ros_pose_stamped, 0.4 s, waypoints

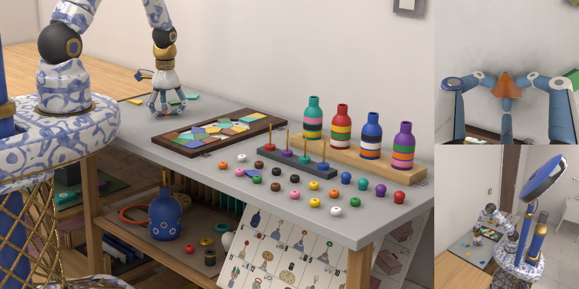R 451 62 3, 0 1 -100, 100 1 0, 35, tips 0 -27 133, 22 12 132, -21 13 132. Base. Camera -849 -1551 708, 64 68 -36, 73 -69 0
pose: {position: {x: 0.4509, y: 0.0616, z: 0.0029}, orientation: {x: -0.703, y: -0.711, z: -0.002, w: 0.002}}
gripper: {position: 0.0350}
thumb: {thumb_x: 0.0000, thumb_y: -0.0271, thumb_z: 0.1326}
index: {index_x: 0.0219, index_y: 0.0120, index_z: 0.1325}
middle: {middle_x: -0.0209, middle_y: 0.0125, middle_z: 0.1324}
base: {forward: 0.0000, left: 0.0000, turn_left: 0.000}

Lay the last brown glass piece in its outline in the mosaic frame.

pose: {position: {x: 0.4511, y: 0.0545, z: 0.0279}, orientation: {x: -0.702, y: -0.712, z: -0.007, w: 0.001}}
gripper: {position: 0.0202}
thumb: {thumb_x: 0.0000, thumb_y: -0.0255, thumb_z: 0.1316}
index: {index_x: 0.0191, index_y: 0.0106, index_z: 0.1310}
middle: {middle_x: -0.0174, middle_y: 0.0107, middle_z: 0.1306}
base: {forward: 0.0003, left: 0.0005, turn_left: 0.000}
